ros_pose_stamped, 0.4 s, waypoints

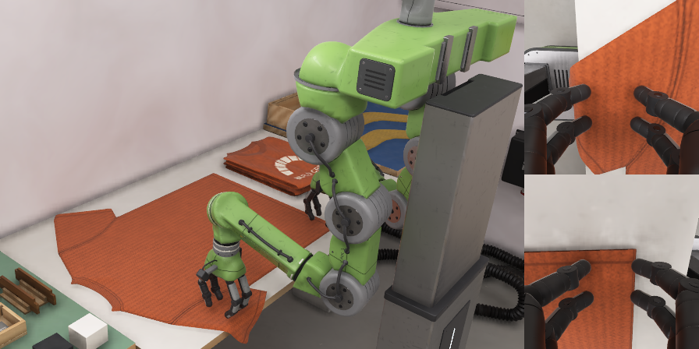R 348 -286 834, 0 0 -100, -100 0 0, 40, tips 18 -28 147, 18 28 147, -18 28 147, -18 -28 147. L 289 221 834, 0 0 -100, 100 1 0, 42, tips 18 29 146, 18 -29 146, -18 -29 146, -18 29 146. Base. Camera -499 1148 1776, 54 -72 -44, -78 -63 6
right_pose: {position: {x: 0.3482, y: -0.2860, z: 0.8337}, orientation: {x: -0.708, y: 0.706, z: 0.001, w: 0.000}}
right_gripper: {position: 0.0396}
right_thumb: {thumb_x: 0.0184, thumb_y: -0.0278, thumb_z: 0.1469}
right_index: {index_x: 0.0184, index_y: 0.0278, index_z: 0.1466}
right_middle: {middle_x: -0.0184, middle_y: 0.0278, middle_z: 0.1466}
right_ring: {ring_x: -0.0184, ring_y: -0.0278, ring_z: 0.1466}
left_pose: {position: {x: 0.2888, y: 0.2208, z: 0.8344}, orientation: {x: 0.704, y: 0.710, z: -0.001, w: 0.001}}
left_gripper: {position: 0.0416}
left_thumb: {thumb_x: 0.0184, thumb_y: 0.0291, thumb_z: 0.1462}
left_index: {index_x: 0.0184, index_y: -0.0285, index_z: 0.1462}
left_middle: {middle_x: -0.0184, middle_y: -0.0285, middle_z: 0.1462}
left_ring: {ring_x: -0.0184, ring_y: 0.0285, ring_z: 0.1462}
base: {forward: 0.0000, left: 0.0000, turn_left: 0.000}

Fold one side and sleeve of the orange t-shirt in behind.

right_pose: {position: {x: 0.3485, y: -0.2855, z: 0.8202}, orientation: {x: -0.708, y: 0.706, z: 0.000, w: 0.000}}
right_gripper: {position: 0.0397}
right_thumb: {thumb_x: 0.0184, thumb_y: -0.0278, thumb_z: 0.1470}
right_index: {index_x: 0.0184, index_y: 0.0282, index_z: 0.1470}
right_middle: {middle_x: -0.0184, middle_y: 0.0282, middle_z: 0.1470}
right_ring: {ring_x: -0.0184, ring_y: -0.0282, ring_z: 0.1470}
left_pose: {position: {x: 0.2886, y: 0.2211, z: 0.8224}, orientation: {x: 0.704, y: 0.710, z: -0.001, w: 0.001}}
left_gripper: {position: 0.0420}
left_thumb: {thumb_x: 0.0184, thumb_y: 0.0293, thumb_z: 0.1463}
left_index: {index_x: 0.0184, index_y: -0.0293, index_z: 0.1461}
left_middle: {middle_x: -0.0184, middle_y: -0.0292, middle_z: 0.1461}
left_ring: {ring_x: -0.0184, ring_y: 0.0292, ring_z: 0.1461}
